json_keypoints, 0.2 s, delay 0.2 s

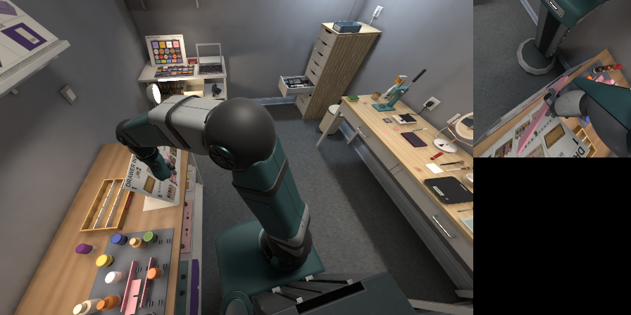R 420 338 322, 60 6 -80, -80 -8 -60, 0, tips 40 73 97, 20 42 117, 6 40 64. Base. Head -14 53. Camera 12 155 857, 59 -15 -80, -25 -97 0
{"arm": {"points": [348.1, 331.5, 418.2, 427.8, 339.3, 328.3, 411.9, 337.7, 316.3], "thumb": [39.7, 73.1, 97.1], "index": [20.0, 42.0, 116.9], "middle": [5.8, 40.0, 64.1]}, "base": [0.0, 0.0, 0.000], "head": [-0.249, 0.922]}

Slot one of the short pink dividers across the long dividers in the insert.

{"arm": {"points": [348.1, 331.7, 418.2, 427.8, 339.5, 328.3, 411.9, 337.9, 316.3], "thumb": [36.3, 71.2, 99.4], "index": [20.3, 42.6, 117.1]}, "base": [34.5, 0.2, 0.003], "head": [-0.247, 0.922]}
